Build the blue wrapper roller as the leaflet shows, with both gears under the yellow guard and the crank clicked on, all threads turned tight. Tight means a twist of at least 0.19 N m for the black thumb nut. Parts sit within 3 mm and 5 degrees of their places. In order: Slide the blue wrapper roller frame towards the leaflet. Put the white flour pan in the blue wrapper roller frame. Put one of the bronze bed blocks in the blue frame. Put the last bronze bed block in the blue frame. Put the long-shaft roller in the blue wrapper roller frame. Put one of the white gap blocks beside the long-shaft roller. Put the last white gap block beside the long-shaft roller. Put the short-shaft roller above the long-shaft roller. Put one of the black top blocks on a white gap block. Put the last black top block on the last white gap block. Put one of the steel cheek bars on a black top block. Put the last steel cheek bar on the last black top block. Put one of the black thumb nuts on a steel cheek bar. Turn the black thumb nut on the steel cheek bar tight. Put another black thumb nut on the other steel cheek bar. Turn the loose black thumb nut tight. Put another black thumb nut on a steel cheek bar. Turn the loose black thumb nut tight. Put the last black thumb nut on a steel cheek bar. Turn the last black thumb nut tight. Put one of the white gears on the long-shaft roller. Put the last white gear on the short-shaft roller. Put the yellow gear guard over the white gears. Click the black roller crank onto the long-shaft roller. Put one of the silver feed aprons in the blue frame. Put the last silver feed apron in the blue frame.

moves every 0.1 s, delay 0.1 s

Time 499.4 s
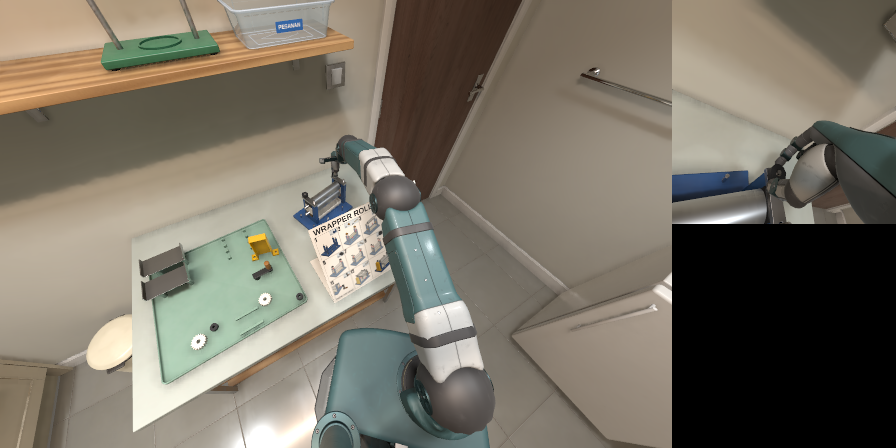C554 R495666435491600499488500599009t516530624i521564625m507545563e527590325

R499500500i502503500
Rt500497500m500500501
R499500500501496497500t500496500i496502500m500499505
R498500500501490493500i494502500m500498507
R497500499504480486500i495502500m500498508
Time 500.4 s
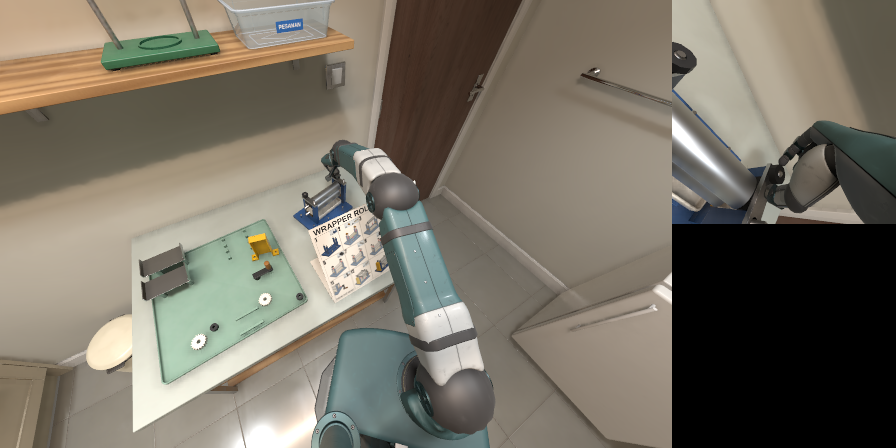C554 R494666435528592528432499573018t515524624i516570625m506544573e525586323

R499501497510488490500
R500501498504495496500
R500500500501499499500
R500500500
hold
Rt500504500i499496500
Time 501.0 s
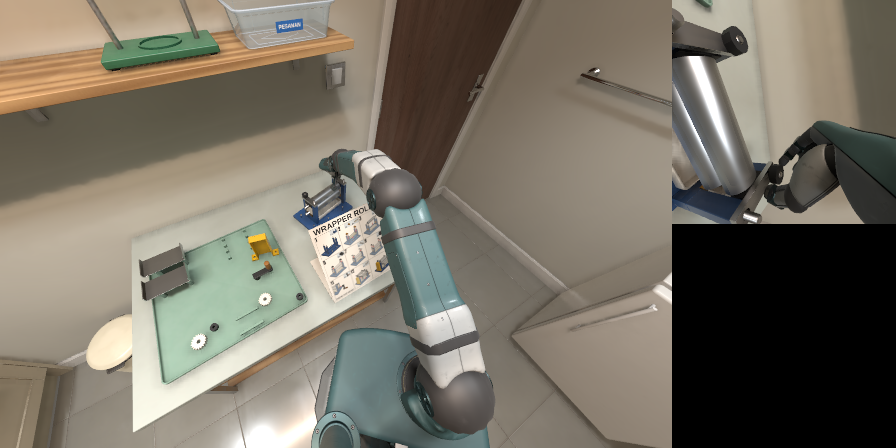C554 R494666434533584543421500561018t515524624i515570625m506543574e524582320

hold
Ri500495500
Rt500503500i500495500
Rt500503500i500495500
Ri500499500
Rt500499500i500498499
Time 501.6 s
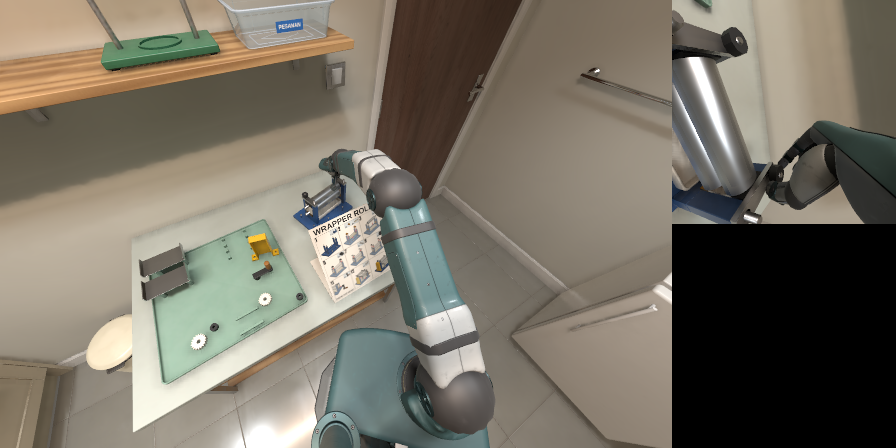C554 R494666434533584543421500561011t515529624i515565626m506543574e524582320

Rt502514496i503482494m500500499
Rt504529489i506468487m500500497
Rt505539482i508460479
R501499500498502502500t505537482i508463480m500500497
R502499501494507505500t505536483i507464481m500500497
R502498502489514511500t505533486i507467484m500500497
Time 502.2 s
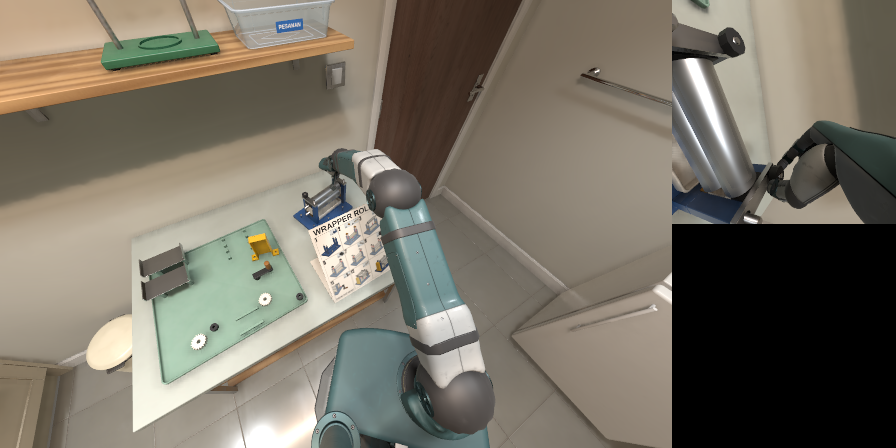C554 R494666434533585541422500563007t514531624i515562625m506544570e524582320

R503498504484524518500t505529488i506470487m500500497
R505498504482533524500t505525490i504475489m500500497
R506498504483540528500t506521493i504479492m500500497
R507499503487538526500t506517495i502482494m500500497
R505499502493530521500t507515495i498484494m500500497
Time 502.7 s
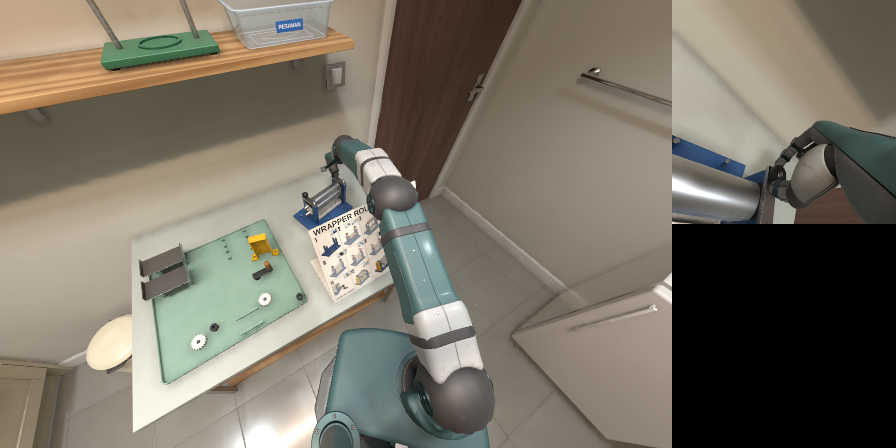C554 R494666434507600503465499594007t512531624i519562625m506544566e525590324

R506500501497519513500t506514496m500501498
R507499501499509506500t507514496i501485495m500501498
Rt507517494i503481493
Rt506520493i503479492
Rt506520493
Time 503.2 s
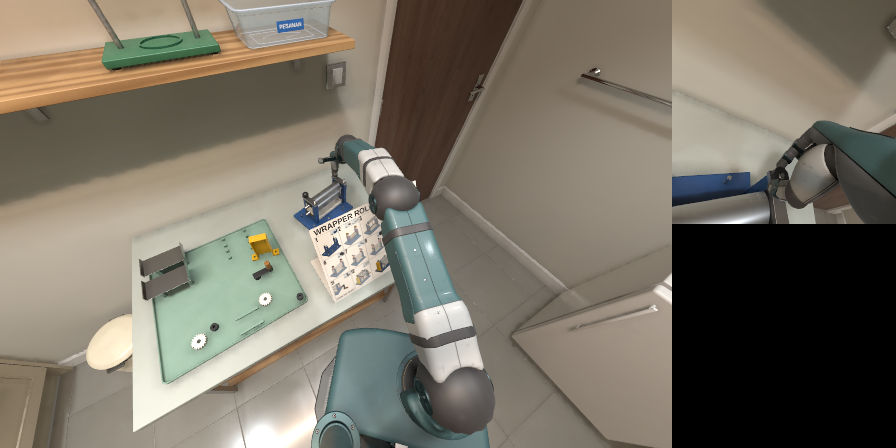C554 R494666435491600499488500599007t514531624i516562625m506545563e527590325

R501499500t506521493i503478492
hold
hold
hold
R501499500
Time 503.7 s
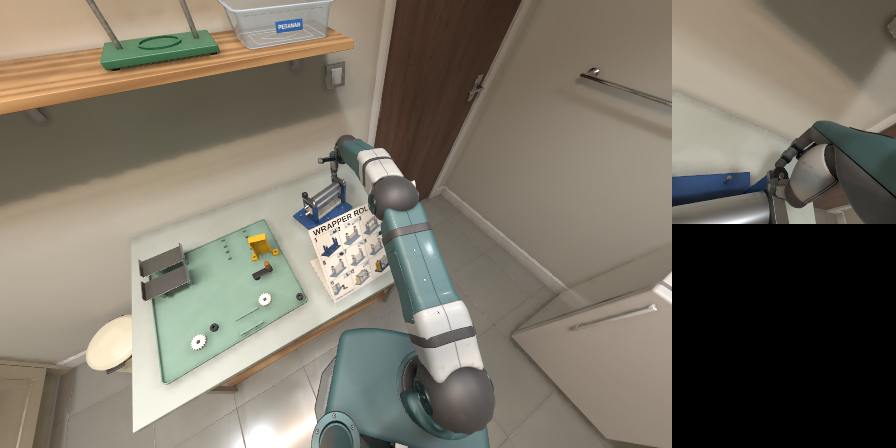C554 R494666435491600499488500599007t515531624i518561625m506545562e526590325

R500500500500500500500
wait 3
R503499500t506517494i501483493
R505499500t502507498i500494498
Rt500499500i500501500
R503500499500500500500t499497500i500502500
